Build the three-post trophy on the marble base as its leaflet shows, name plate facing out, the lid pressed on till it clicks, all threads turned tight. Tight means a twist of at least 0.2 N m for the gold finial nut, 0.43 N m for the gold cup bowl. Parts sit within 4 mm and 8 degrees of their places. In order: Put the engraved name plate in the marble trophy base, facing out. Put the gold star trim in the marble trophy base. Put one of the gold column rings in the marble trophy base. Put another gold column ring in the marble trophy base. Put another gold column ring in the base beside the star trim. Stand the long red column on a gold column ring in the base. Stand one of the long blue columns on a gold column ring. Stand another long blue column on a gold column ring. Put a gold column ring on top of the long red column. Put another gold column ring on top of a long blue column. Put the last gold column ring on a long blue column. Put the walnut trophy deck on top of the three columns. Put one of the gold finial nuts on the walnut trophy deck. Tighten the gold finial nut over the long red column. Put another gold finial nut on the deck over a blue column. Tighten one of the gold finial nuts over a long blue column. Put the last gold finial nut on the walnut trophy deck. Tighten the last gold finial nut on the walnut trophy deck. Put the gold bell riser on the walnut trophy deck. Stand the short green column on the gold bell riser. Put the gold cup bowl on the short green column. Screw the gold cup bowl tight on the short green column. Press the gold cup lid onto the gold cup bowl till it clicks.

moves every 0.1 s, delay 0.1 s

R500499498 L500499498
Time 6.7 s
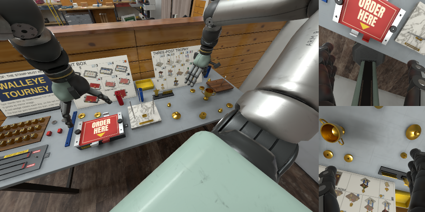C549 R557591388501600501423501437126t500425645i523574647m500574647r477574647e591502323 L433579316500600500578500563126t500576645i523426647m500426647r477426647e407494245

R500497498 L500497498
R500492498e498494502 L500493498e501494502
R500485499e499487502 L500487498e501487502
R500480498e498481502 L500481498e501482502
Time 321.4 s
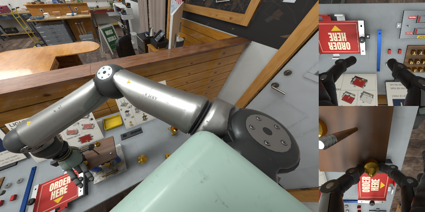C549 R407646286500600500533500406021t500479645i523587640m500518646r477588640e469548316 L331631242500600500406500466055t500537645i523398629m500464647r477397629e368538182

R502498499500557499500i500493504r500493504e498507498
R502498499500557499500i500494503r500493504e497500496
R502498499500558500500e498499498
R502498499500558500500i500496501r500496502e499499497
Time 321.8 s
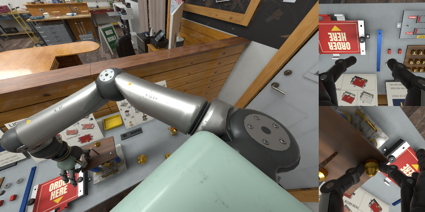C549 R407646286500600500458500409021t500479645i523580644m500518646r477581644e468549316 L331630242500600500406500466055t500537645i523398629m500464647r477397629e368537181

R502498499500556500500e498500498
R501498499500556500500e498503498
R501499500500557500500e498500498
R501498499500557500500e498501498
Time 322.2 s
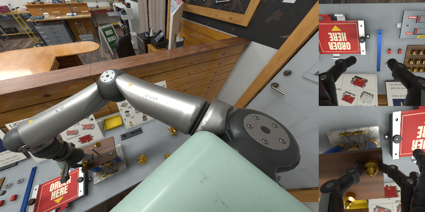C549 R406647287500600500401500483021t500479645i523577645m500518646r477578645e468550316 L331631242500600500406500466055t500537644i523398629m500464647r477397629e368538182

R501498499500558500500e499503498
R501498500500553500500
R501498500500533500500
hold
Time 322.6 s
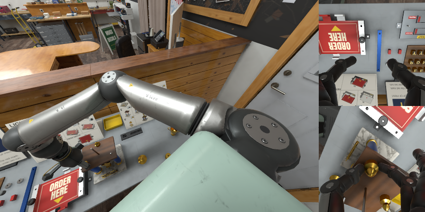C549 R406647287500600500413500550021t500479645i523577645m500517646r477578645e468552316 L331631242500600500406500466055t500537645i523398629m500464647r477397629e368538182

hold
hold
R501499500500495500500t500506498m500492497
R501499500500487500500t500499500m500499500
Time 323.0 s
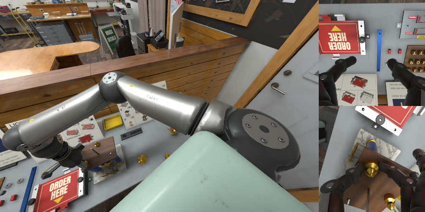C549 R406647287500600500415500553021t500479645i523577645m500517646r477578645e469553317 L331631242500600500406500466055t500537644i523398629m500464647r477397629e368538182

R501498499500470501500m500501500e498489496
R501499499500453501500
R502499500500446500500t500500499m500501500
R502499500500445500500t500499500i500502499m500502500r500502499e496484491
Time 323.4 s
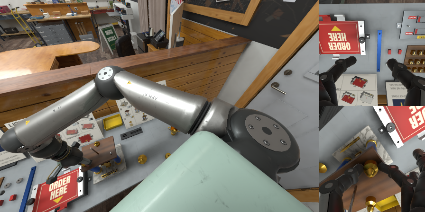C549 R406646287500600500400500502025t500476645i523577645m500519647r477578645e468548316 L331630242500600500406500466055t500537644i523398629m500464647r477397629e368537182

R502500500500444501500t500498500i500505498m500504500r500504498
R502499500500443501500t500498500
R503499499500444500500e497491492
R503499499500445500500i500506497r500506497e498496495
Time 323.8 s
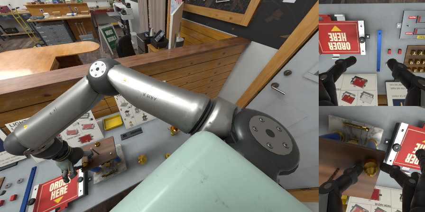C549 R406647286500600500441500420031t500474645i523582643m500522647r477582643e467540312 L331631242500600500406500466055t500537645i523398629m500464647r477397629e368538182

R502499500500444500500t500501500i500512493m500501500r500513492e499500498
R502499500500445500500i500513492r500513491e499501498
R503500500500444501500i500512492r500512491e499500498
R503499499500445501500i500509493r500510493e499499498
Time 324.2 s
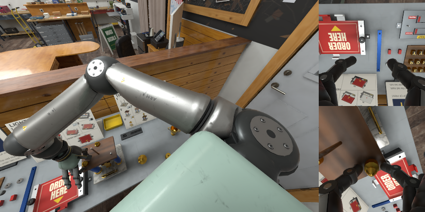C549 R407647286500600500522500402031t500475645i523594635m500523647r477595635e467539312 L331631242500600500406500466055t500537645i523398629m500464647r477397629e368538182

R502498500500445500500i500507494e499500498
R502499500500444500500i500505496r500504497e498502497
R502500500500444500500r500502498e499503499
R502499501500449501500i500502499r500501499
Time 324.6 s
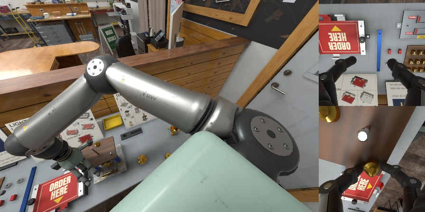C549 R407647286500600500588500452031t500475645i523602630m500523647r477602630e467540312 L331631242500600500406500466055t500537644i523398629m500464647r477397629e368538182

R502499501500468501500
R502499500500489500500
hold
hold
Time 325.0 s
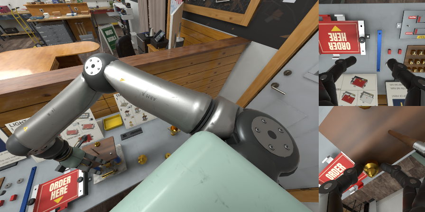C549 R407647287500600500598500479031t500475645i523603629m500523647r477602629e467538312 L331631242500600500406500466055t500537644i523398629m500464647r477397629e368538182

Rt500502500m500498500
Rt500505500m500495500
Rm500495500
Rt500505500m500495500
Rt500501500m500499500
Rt500504498m500493497r500499501
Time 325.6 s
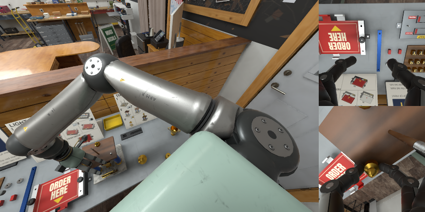C549 R407647287500600500598500478024t500478645i523602629m500520647r477602629e467538312 L331631242500600500406500466055t500537644i523398629m500464647r477397629e368538182

Rt500508497i500496503m500487495r500494505
Rt500511496i500493506m500483494
R502499499500504500500t500511496r500494505
R501499499500524500500t500511496i500494505r500494505
R501499498500546500500i500494505r500494505
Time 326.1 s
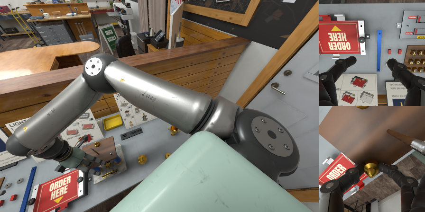C549 R407647287500600500593500463021t500479645i523596635m500518646r477596635e467540312 L331631242500600500406500466055t500537644i523398629m500464647r477397629e368538182

R501499498500555500500i500493505r500493505
R501499499500557500500r500494504
R501498498500557500500
R501498498500557500500i500497502r500496502
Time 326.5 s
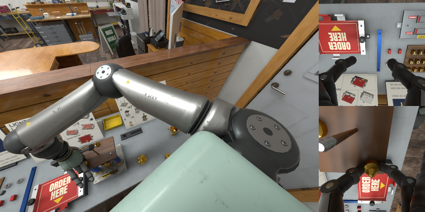C549 R407647286500600500543500410021t500479645i523590639m500518646r477589640e468546315 L331631242500600500406500466055t500537644i523398629m500464647r477397629e368538181

R501499499500557500500e499506499
R501499499500557499500r500496502e497501496
R501498499500557499500r500496502e498502496
R501498499500556500500r500495502e499500498
